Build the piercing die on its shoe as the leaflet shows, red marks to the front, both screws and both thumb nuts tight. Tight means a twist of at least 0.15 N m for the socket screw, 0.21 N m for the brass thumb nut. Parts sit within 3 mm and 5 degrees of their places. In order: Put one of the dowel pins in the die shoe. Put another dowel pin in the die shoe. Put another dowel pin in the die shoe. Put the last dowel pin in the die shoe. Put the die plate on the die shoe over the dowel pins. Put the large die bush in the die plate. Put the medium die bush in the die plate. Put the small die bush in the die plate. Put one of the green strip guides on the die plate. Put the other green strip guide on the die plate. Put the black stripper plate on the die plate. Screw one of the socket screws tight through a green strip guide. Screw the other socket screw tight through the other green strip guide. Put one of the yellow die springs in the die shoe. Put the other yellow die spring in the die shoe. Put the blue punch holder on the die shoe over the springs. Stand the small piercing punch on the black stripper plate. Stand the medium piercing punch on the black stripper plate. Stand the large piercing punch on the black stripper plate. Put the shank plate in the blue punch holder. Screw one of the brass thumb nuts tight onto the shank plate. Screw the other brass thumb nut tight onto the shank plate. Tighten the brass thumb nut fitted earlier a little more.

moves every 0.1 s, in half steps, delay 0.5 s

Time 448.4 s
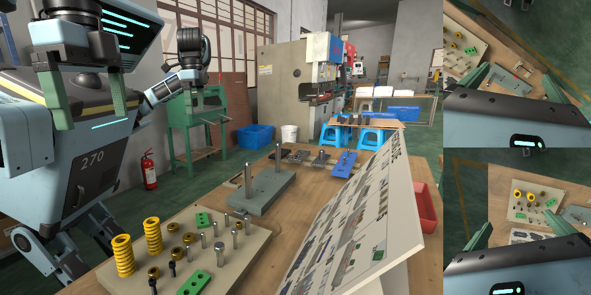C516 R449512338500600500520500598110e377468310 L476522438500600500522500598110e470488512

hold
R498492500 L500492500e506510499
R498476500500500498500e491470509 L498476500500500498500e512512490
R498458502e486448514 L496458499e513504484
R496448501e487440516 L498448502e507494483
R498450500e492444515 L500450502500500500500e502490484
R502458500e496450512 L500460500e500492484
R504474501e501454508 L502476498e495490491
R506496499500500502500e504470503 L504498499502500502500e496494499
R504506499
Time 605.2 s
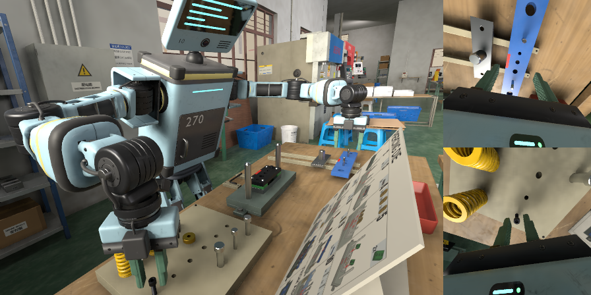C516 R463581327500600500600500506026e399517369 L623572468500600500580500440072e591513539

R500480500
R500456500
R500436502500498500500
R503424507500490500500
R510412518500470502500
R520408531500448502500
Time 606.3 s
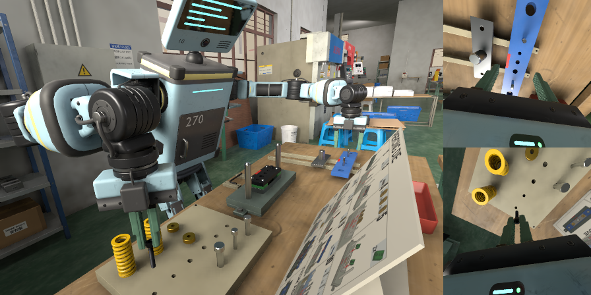C516 R464561329500600500597501522011e399513369 L622572468500600500580500440072e591513539

R541480563500396502500
R543486565500396500500e527492494
R543490565502396500500
R543492563502396500500
R541496563502396502500
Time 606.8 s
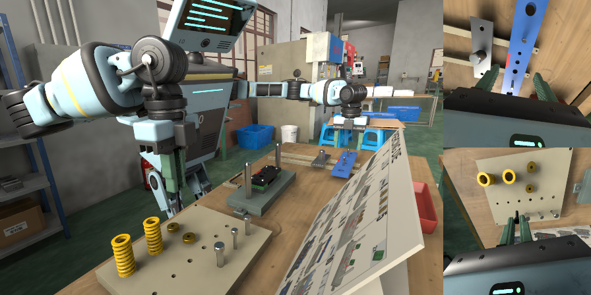C516 R475545346499600500541501591011e403508367 L623572468500600500580500440072e591514539

R543498563500394502500
R543498563500394500500e545496497
R543500563502396500500e541480498
R543500563502396500500e545480499
R541500563500396500500e551496499
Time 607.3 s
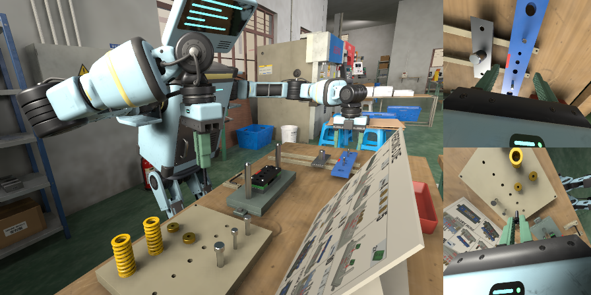C516 R487542363499600500445500584011e412507366 L623572468500600501580500440072e591514539

R543500563500396500500e556500502
R543500563500396500500e554482506
R543500563502396500500e553478508
R543500563502396500500e559490511
R543500563502396500500e563500513
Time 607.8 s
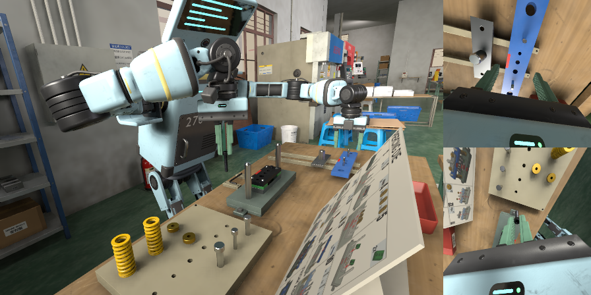C516 R499542381499600500400499498011e425505365 L622572468500600501580501440072e591514539

R543500563500396500500e564502516
R541508563500396500500e562506517
R540526558500402500500
R537548552500414500500
R525572536502442500500
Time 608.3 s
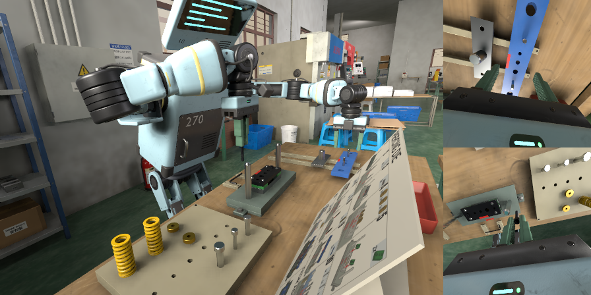C516 R511542399500600500448500415011e441502367 L622572468500600501580500440072e591514539

R513580518502468498500
R503568507500486498500
R500544502
R500524500
R500512498
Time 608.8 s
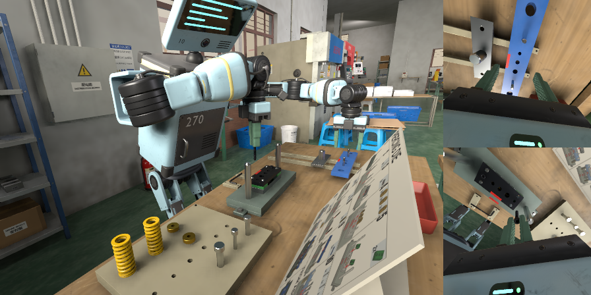C516 R522550415500600500534500406011e458506372 L623572468500600500580500440072e591513539

hold
R500500500
hold
hold
hold
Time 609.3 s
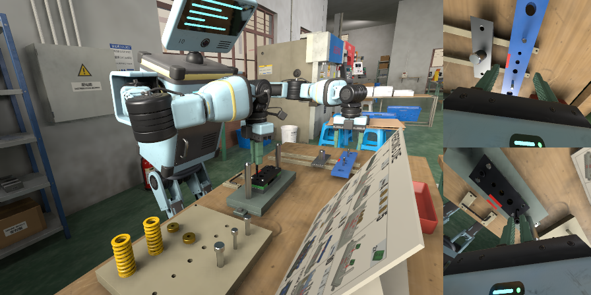C516 R523563417501600501543500410011e460515373 L622572468500600500580500440072e591514539

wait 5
R500502498498500500500
R500506498
R500508500
R500510500
R500512500e500498500
R500512500
R500510500
R500510500
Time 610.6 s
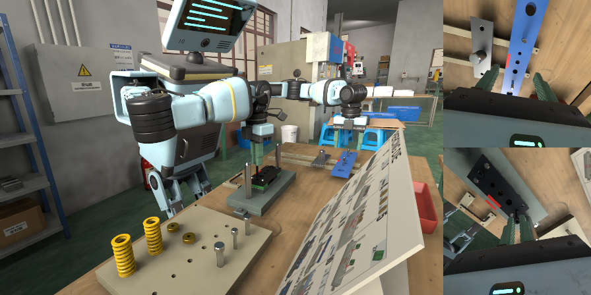C516 R523564416501600500543499410011e460515373 L623572468500600500580500440072e591514539

R500510500
R500510500
R500512500
R500512500
R500510500
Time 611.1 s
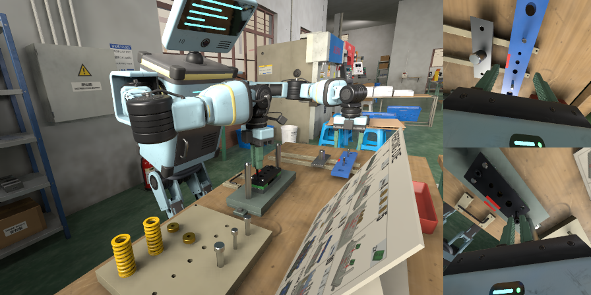C516 R523567416501600500543499410011e459516373 L623572468500600500580500440072e591514539

R500510500
R500510500
R500510500
R500510500
R500510500
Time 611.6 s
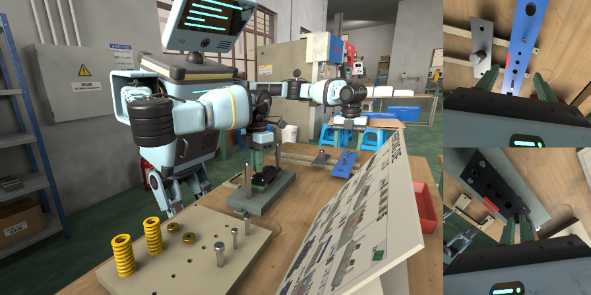C516 R523570416501600500543500410011e459517373 L623572468500600500580500440072e591514539

R500510500
R500512500
R500512500
R500508500
R500500500
